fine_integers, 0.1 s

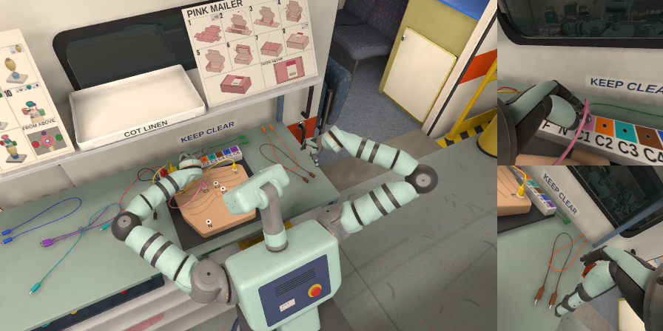R 439 -316 141, 0 0 -100, 100 0 0, 81, tips 13 -10 103, 18 89 104, 3 90 105. L 688 82 81, 39 -56 -73, -82 -57 0, 1, tips 12 -29 104, 14 -49 106, 5 -38 53. Base. Camera -226 263 1096, 58 -27 -76, -44 -90 -2
43906,-31583,14080,-22209,-22195,-21,8060,1261,-1035,10330,1783,8898,10428,339,8962,10528,68819,8162,8097,23367,-12325,9242,138,1199,-2947,10413,1377,-4864,10570,542,-3826,5250,0,0,0

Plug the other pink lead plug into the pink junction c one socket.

43906,-31597,14072,-22215,-22202,-5,8060,1258,-1031,10331,1784,8896,10429,337,8961,10529,68817,8091,7949,23366,-12329,9223,0,1524,-5217,9432,1728,-2529,9455,540,-3774,5309,11,-2,0
